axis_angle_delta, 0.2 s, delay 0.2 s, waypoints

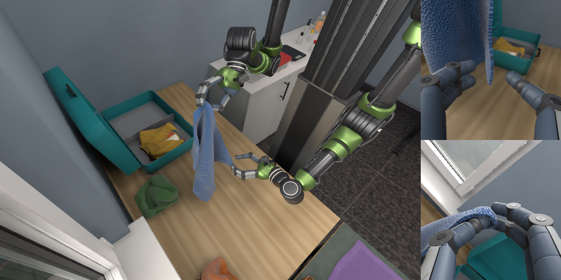R 517 -74 525, 96 16 -23, 28 -52 81, 0, tips 0 -5 141, 12 9 145, -12 6 144. L 395 -3 203, 50 -84 -20, -86 -51 0, 39, tips 0 29 145, 12 -28 147, -12 -28 147. Base. Camera 803 308 942, -41 -49 -77, -79 61 3

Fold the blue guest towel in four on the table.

right position: 0.0 0.0 0.0; thumb: 0.0 2.2 -1.4; index: 0.0 -2.0 -1.1; middle: 0.0 -1.8 -0.9
left position: 1.5 -2.6 -0.6; gripper: 3.6; thumb: 0.0 -0.2 0.0; index: 0.0 0.2 0.0; middle: 0.0 0.2 0.0
base: 0.0 0.0 0.0
